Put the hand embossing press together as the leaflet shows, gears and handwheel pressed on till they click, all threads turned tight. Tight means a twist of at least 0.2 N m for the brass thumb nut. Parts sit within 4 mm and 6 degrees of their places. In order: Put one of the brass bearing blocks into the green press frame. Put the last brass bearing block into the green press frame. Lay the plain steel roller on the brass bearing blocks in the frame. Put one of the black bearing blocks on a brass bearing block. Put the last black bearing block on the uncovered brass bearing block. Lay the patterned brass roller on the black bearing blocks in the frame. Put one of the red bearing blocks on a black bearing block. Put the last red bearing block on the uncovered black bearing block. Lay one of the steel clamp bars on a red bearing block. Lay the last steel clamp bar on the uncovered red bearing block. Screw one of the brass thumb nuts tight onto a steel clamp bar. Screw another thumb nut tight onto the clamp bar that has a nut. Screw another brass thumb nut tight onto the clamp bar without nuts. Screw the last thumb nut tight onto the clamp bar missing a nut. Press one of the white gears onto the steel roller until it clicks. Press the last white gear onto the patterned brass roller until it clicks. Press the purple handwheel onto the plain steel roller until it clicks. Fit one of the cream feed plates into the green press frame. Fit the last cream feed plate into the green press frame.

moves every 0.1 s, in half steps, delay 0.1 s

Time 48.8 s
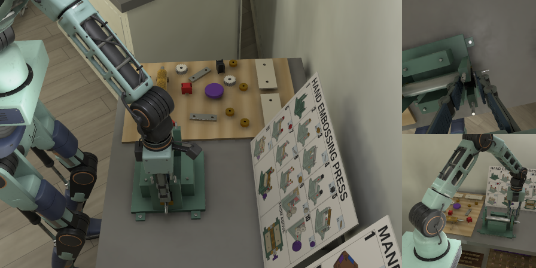C549 R473736411500600500501500400029e416614454

hold
R500470500
R500440500
R500414500
R502406506500502500504
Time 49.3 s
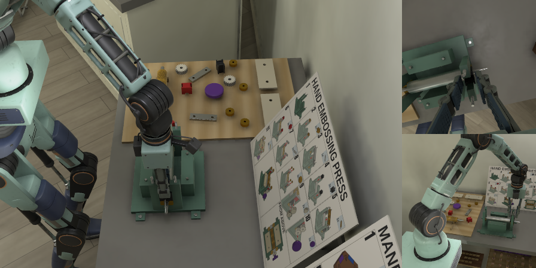C549 R472727411500600500501500400029e412609457

R512422538501514502500
R521452572501524502500
R529480594500530503500
R530498601498530501500
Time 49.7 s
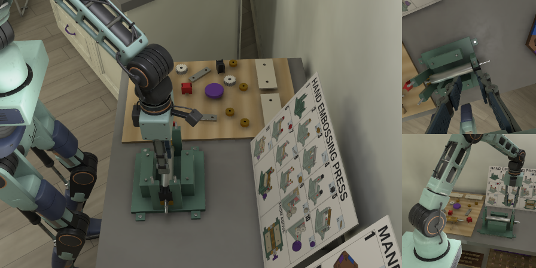C549 R476713422500600500488500401033e410604466

R530508601500530500500
R531508603500532500500
R530510601501530502500
R530510601502530499500
